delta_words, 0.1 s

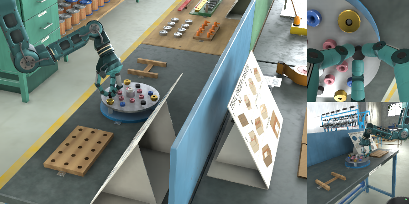R -151 866 1557, 0 100 0, -77 0 64, 14, tips 0 -14 152, 13 8 152, -14 8 152. Base. Camera 940, 1 50 86, 100 -1 0

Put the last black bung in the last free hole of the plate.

R down 3 tipaway 0 close 14t500512494i485492491m516491491 B500500500
